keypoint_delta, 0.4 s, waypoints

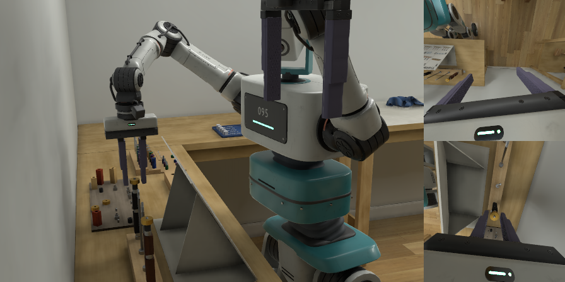R -210 430 1202, 0 100 0, -96 0 -27, 35. L 116 126 660, 0 100 0, 42 0 -91, 128. Base. Camera 635, -1 27 96, 100 2 0

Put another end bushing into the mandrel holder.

R494465517499499506504499492 B500500500
